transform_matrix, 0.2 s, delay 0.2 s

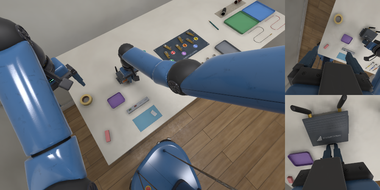R 590 -298 836, 0 0 -100, -22 -98 0, 12. L 594 -17 1100, 0 0 -100, 0 -100 0, 94. Base. Camera 274 -39 1491, 28 -31 -91, -77 -64 -1
right matrix: 0.976 -0.219 -0.001 0.590 -0.219 -0.976 0.004 -0.298 -0.002 -0.004 -1.000 0.836; gripper: 0.012
left matrix: 1.000 0.000 0.000 0.594 0.000 -1.000 0.000 -0.017 0.000 0.000 -1.000 1.100; gripper: 0.094
base: 0.000 0.000 0.000

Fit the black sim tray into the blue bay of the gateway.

right matrix: 0.976 -0.219 -0.001 0.597 -0.219 -0.976 0.004 -0.300 -0.002 -0.004 -1.000 0.836
left matrix: 1.000 0.000 0.000 0.594 0.000 -1.000 0.000 -0.018 0.000 0.000 -1.000 1.100
